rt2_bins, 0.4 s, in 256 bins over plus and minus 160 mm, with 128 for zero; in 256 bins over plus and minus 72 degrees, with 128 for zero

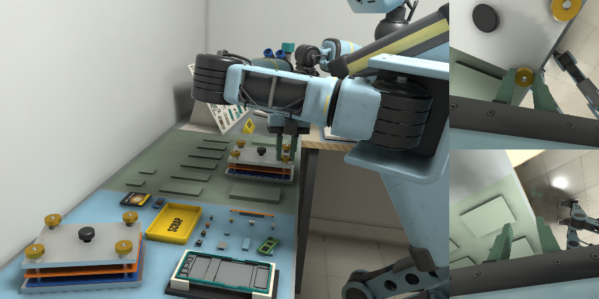R 443 -355 885, 0 0 -100, -99 -14 0, 38. L 363 -34 843, 0 1 -100, -84 -54 0, 27. Base. Camera 1 901 1221, 49 -80 -35, -85 -53 3

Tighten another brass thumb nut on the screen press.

0 128 128 128 128 128 128 167 128 128 128 127 128 77 216 128 128 128
